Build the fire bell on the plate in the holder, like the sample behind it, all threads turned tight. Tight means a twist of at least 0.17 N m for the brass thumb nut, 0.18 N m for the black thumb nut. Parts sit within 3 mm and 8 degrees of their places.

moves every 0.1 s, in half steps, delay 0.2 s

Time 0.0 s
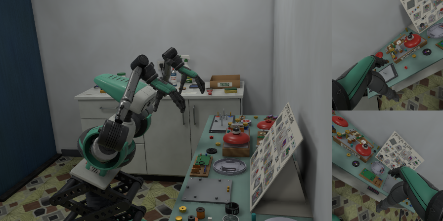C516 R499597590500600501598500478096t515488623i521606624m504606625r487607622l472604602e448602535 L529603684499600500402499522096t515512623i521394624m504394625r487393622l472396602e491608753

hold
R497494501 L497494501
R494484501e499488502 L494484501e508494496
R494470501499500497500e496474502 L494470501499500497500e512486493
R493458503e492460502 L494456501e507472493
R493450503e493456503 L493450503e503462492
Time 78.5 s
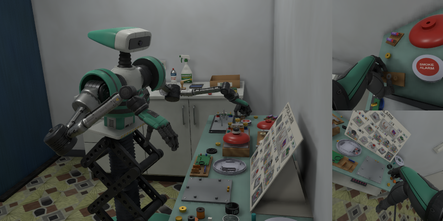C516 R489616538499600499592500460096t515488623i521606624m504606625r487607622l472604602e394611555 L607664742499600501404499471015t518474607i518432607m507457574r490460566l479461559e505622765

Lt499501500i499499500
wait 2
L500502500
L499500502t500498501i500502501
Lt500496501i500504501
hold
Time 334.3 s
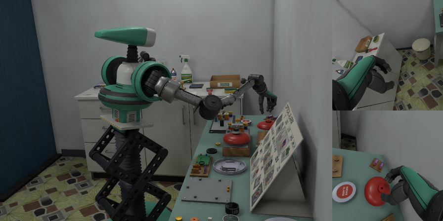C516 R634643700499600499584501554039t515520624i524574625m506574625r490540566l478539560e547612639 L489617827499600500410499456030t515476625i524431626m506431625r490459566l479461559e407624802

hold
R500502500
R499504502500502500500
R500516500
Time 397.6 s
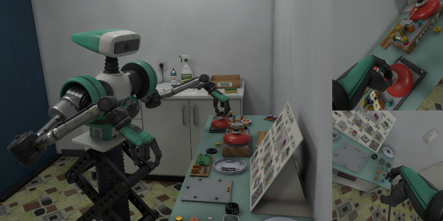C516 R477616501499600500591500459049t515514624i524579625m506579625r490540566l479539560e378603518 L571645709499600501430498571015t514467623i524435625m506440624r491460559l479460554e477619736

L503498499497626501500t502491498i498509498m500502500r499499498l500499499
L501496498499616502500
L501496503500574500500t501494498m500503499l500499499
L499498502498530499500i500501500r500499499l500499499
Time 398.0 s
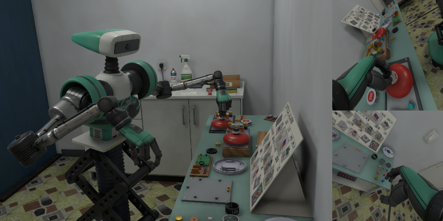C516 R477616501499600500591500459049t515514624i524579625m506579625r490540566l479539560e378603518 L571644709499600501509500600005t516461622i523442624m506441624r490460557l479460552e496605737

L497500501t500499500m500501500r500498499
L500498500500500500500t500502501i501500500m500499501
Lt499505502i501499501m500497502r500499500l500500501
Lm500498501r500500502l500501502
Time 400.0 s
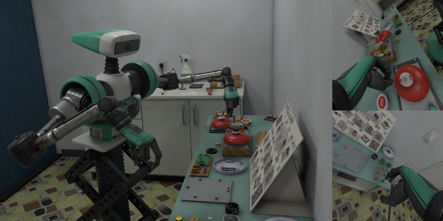C516 R477616501499600500591500459049t515514624i524579625m506579625r490540566l479539560e378603518 L582640703499600500494500600013t515467624i524439625m506439625r490459564l478461558e502597736

L524500485501482498500
L525500483498482499500
L524500482498480499500
L525498483500480500500m500501500
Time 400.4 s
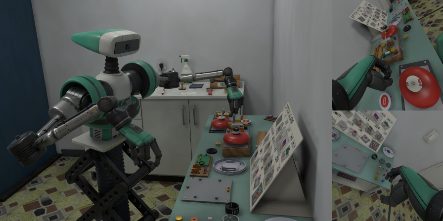C516 R477616501499600500591501459049t515514624i524579625m506579625r490540566l479539560e378603518 L587640699499600500481499598013t515467624i524439625m506438625r490459564l478461558e504596736

L524498485500482500500
L524498485500482500500
L524500485500480500500
L524500485499480497500
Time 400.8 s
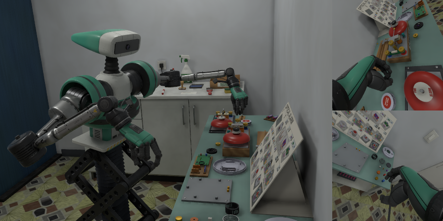C516 R477616501499600500591501459049t515514624i524579625m506579625r490540566l479539560e378603518 L592640696499600500467499595013t515467624i524439625m506439625r490459564l478461558e506594735

L524500485499482497500
L522502486500482500500
L522502486500480500500
L519506489500482500500
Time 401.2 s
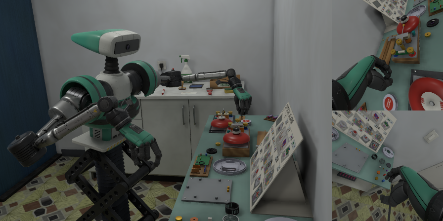C516 R477616501499600500591501459049t515514624i524579625m506579625r490540566l479539560e378603518 L597640693499600500455499589013t515467624i524439625m506439625r490459564l478461558e508594733

L517510489498484499500m500499500
L514516493498490499500
L509522494r500501501
L508524496
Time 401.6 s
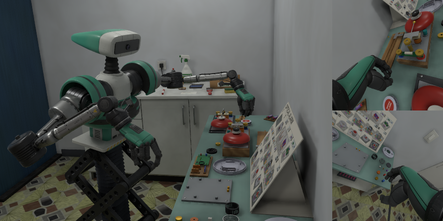C516 R477616501499600500591501459049t515514624i524579625m506579625r490540566l479539560e378603518 L600642691499600500446500584013t515467624i524439625m506439625r490459564l478461558e509596732

L504528498t500499500i500501500m500501500
L501528498r500500499l501500499
L500528500
L500526500
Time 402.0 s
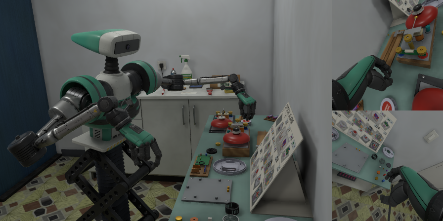C516 R477616501499600500591501459049t515514624i524579625m506579625r490540566l479539560e378603518 L601648691499600500445500584012t515466624i524439625m506439625r490460565l479461558e509600730

L500526500
L500528500t500501500
L500526500e501502498
L500516500l500500501e499498502
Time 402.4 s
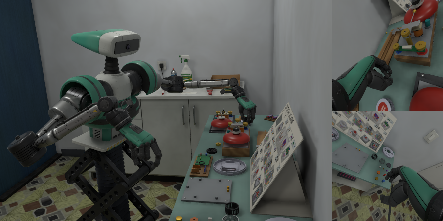C516 R477616501499600500591501459049t515514624i524579625m506579625r490540566l479539560e378603518 L601652691500600500446500584012t515466624i524439625m506439625r490460564l479461557e509601730

L500504500501498498500i500499500e499498502
Le499502502
Lr500500501
hold
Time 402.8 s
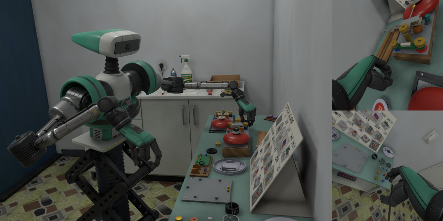C516 R477616501499600500591500459049t515514624i524579625m506579625r490540566l479539560e378603518 L601655691500600500445500583013t515467624i524439625m506439625r490460564l479461558e509602730

L500500500
L500510500m500499500
L500520500499502502500
L500522500
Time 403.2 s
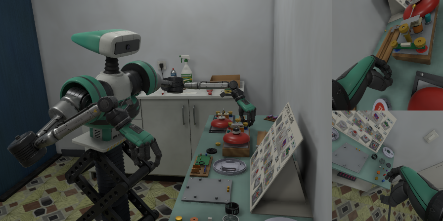C516 R477616501499600500591501459049t515514624i524579625m506579625r490540566l479539560e378603517 L601656691500600500445500583013t515467624i524438625m506439625r490460565l479461558e509602730

L500520500i500501500
L500516500t500499500m500501500r500500499
L500512500t501498500l500500499
L500506500
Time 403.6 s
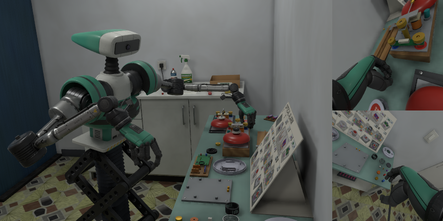C516 R477616501499600500591501459049t515514624i524579625m506579625r490540566l479539560e378603517 L601660691499600500446500584013t515467624i524439625m506438625r490460565l479461558e509604729

Lt500499500r500499499
Lt500501500
Lt500503500i500498500m500498500r500500501l500500501
Lt500504500r500500502l500500502
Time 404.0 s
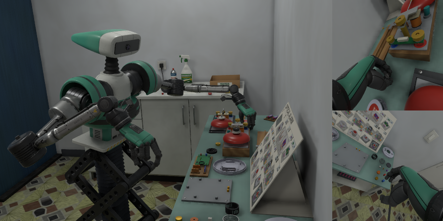C516 R477616501499600500591501459049t515514624i524579625m506579625r490540566l479539560e378603517 L601661691499600500446500584011t515465624i524439625m506439625r490459563l479461557e509605728

hold
Lr500500502
Lt500502500i500498500m500498500
hold
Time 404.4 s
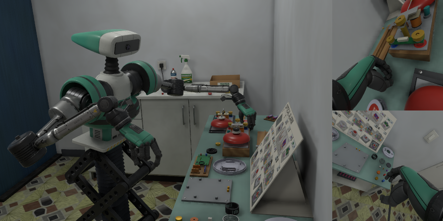C516 R477616501499600500591501459049t515514624i524579625m506579625r490540566l479539560e378603517 L601661691499600500446500584017t515469624i524437625m506437625r490459565l478461559e509605728

L500498500t500503500i500497500m500497500
hold
Lt500503500i500497500m500497500
hold
hold
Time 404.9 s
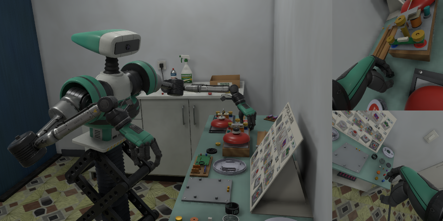C516 R477616501499600500591501459049t515514624i524579625m506579625r490540566l479539560e378603517 L601661691499600500446500584026t515473624i524433625m506433625r491460566l479461559e509605728

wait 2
L497494501502510501500t500506500i500494500m500494500
L496490502503518499500t500508500i500492500m500492500
L495488504501524498500
L493490503500524500500
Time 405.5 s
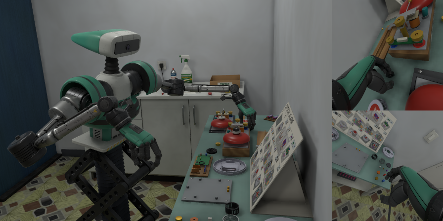C516 R477616501499600500591501459049t515514624i524579625m506579625r490540566l479539560e378603517 L601660691499600501449499586032t515476624i524429625m506429625r491460566l479461559e510605728

L493488503500524500500
L495490504502522501500
L497494505
L497498505500504500500
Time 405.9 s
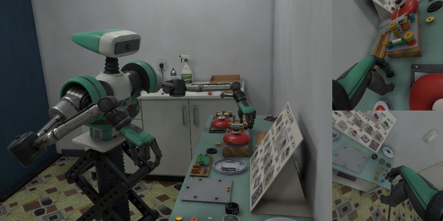C516 R477616501499600500591501459049t515514624i524579625m506579625r490540566l479539560e378603517 L600658692500600501466499594042t515481624i524424625m506424625r491460566l479461559e512606725

L497498508
L497498508
L497498508
L497500508
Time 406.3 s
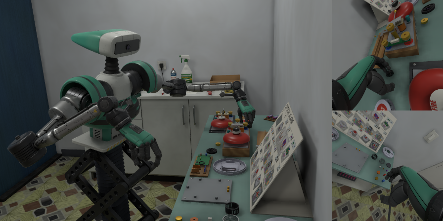C516 R477616501499600500591501459049t515514624i524579625m506579625r490540566l479539560e378603517 L599658693500600501468499595042t515481624i524424625m506424625r491460566l479461559e512605725

L498500506
L497500508
L497500508
L497500508
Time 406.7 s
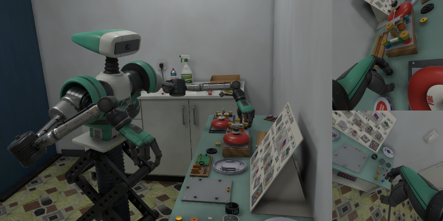C516 R477616501499600500591501459049t515514624i524579625m506579625r490540566l479539560e378603517 L599658694500600501468499595042t515481624i524424625m506424625r491460566l479461559e512605726

hold
L499498502
hold
hold
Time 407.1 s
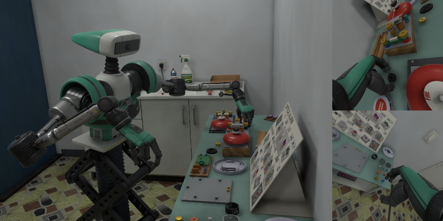C516 R477616501499600500591501459049t515514624i524579625m506579625r490540566l479539560e378603517 L598658695500600501468499595042t515481624i524424625m506424625r491460566l479461559e511605727

L499508502500504500500t500497500i500502500m500503499
L498514503500506500500i500501500m500502499
L498516503t501493500i500503500m500503500r500500498l500500499
L499512502500502500500t500501500i500499500m500499500r499500500l501500500
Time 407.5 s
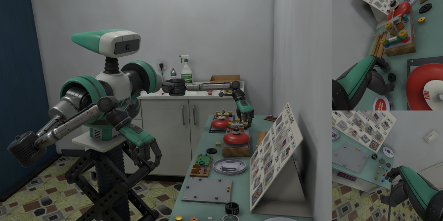C516 R477616501499600500591501459049t515514624i524579625m506579625r490540566l479539560e378603517 L598659695500600501470499595039t515480624i524426625m506426625r491460566l479461559e512605726

L500508500t500497500i500502500m500502500r500500499
Lt500501500m500501500r500500501l500500501
Lt500498500i500501500
Lt500494499i499503500m500503500r500500498l500500498
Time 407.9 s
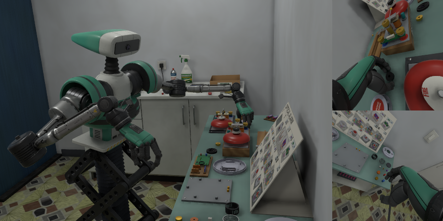C516 R477616501499600500591501459049t515514624i524579625m506579625r490540566l479539560e378603517 L598661696500600501470499596034t515477624i524428625m506428625r490460566l479461559e512606725

Lt500497500i500504500m500504500r499500500l500501500
Lt500493500i500509500m500509500
Lt500500501i500503500m500502500r500500501l500500501
Lt500497500m500501500
Lt501492498i499501499m500501499r500500497l501499498
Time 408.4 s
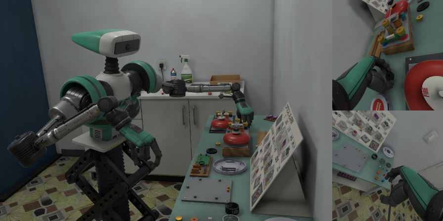C516 R477616501499600500591501459049t515514624i524579625m506579625r490540566l479539560e378603517 L598661696500600501470499596025t515473624i524433625m506434625r490460566l478461559e512606725

Lt501490497i499503499m500503499
Lr500500497l501499497
Lt500491498i500507499m500505498r500500497
Lt500494499i500506499m500505499l500500498
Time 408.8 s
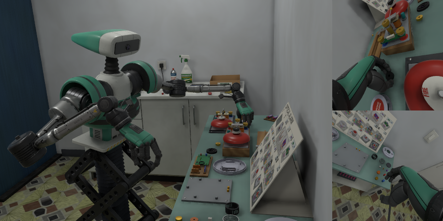C516 R477616501499600500591501459049t515514624i524579625m506579625r490540566l479539560e378603517 L598661696500600501470499596023t515470624i523432625m506433625r490460563l479460558e512606725

Lt500495499i500505499m500504499r500500497l500500498
Lt501494499m500503499l500500498
Li499503499m500502499r500499497l500499498
Ll500499498
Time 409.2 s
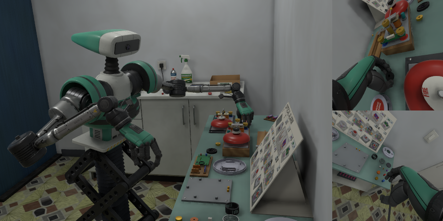C516 R477616501499600500591501459049t515514624i524579625m506579625r490540566l479539560e378603517 L598661696500600501470499596023t515471624i524433625m506434625r490460561l479460555e512606725

hold
L499496502r500499498l500499498
L497474501
L495452504
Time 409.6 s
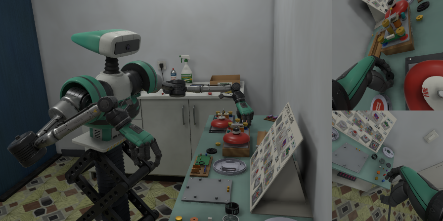C516 R477616501499600500591501459049t515514624i524579625m506579625r490540566l479539560e378603517 L598661696500600501470499596023t515471624i523432625m506434625r490459558l478459553e512606725

L487450508500496500500e485458531
L477462513499494502500e473448540
L470472516499492502500e470446542
L470474513497492501500e468456537
